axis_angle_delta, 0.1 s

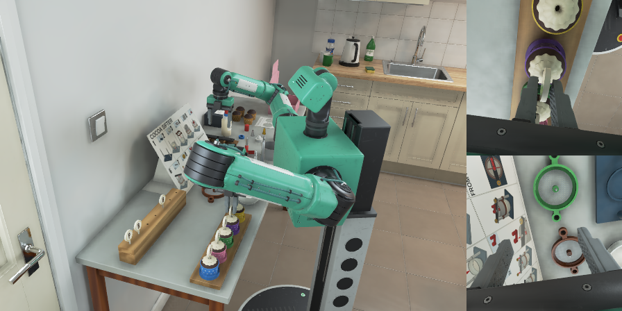R 328 -468 243, 1 0 -100, -92 40 -1, 77. L 325 8 113, 1 4 -100, -92 40 1, 15. Camera 483 1141 930, -12 -88 -47, -99 12 4

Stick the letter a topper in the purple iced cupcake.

right position: 0.0 0.0 0.0
left position: 0.0 0.0 0.0; rotation: -0.37 -0.93 -0.08 0.1; gripper: 3.0
